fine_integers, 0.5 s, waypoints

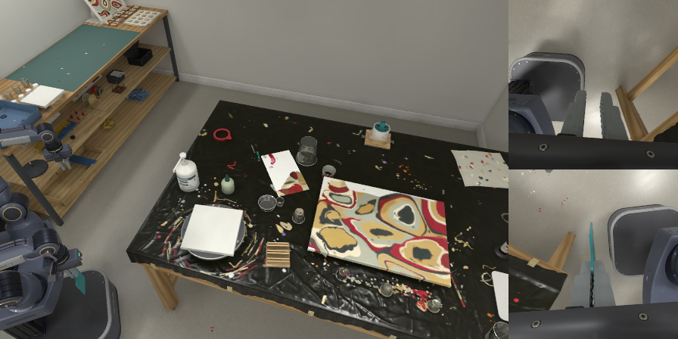R 331 -274 266, 0 0 -100, -100 3 0, 2. L 289 361 223, 0 0 -100, 100 -3 0, 16. Base. Camera 758 -1036 1441, 23 63 -74, 94 -35 -1
33055,-27387,26614,-21914,22494,-13,169,28930,36055,22285,-22506,-21880,2,1568,0,0,0

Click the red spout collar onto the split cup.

33061,-27301,26642,-21926,22507,-27,0,28935,36134,22251,-22512,-21884,15,1568,4649,11817,-904
